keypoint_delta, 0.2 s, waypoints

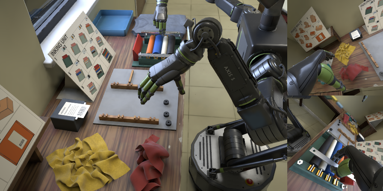R 75 715 1324, -4 100 0, -14 0 -99, 13, tips 15 33 124, 23 60 125, 6 61 125, -10 42 56, -22 42 51. L 31 500 554, -1 100 0, 99 1 10, 96, tips 15 12 123, 21 -106 124, 4 -106 125, -13 -107 122, -28 -104 102. Base. Camera 829, -3 67 74, 100 5 0

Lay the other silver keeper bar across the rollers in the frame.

R513504530499500488502500513t502516495i500492498m500492497r500500500l500500500 L500500500
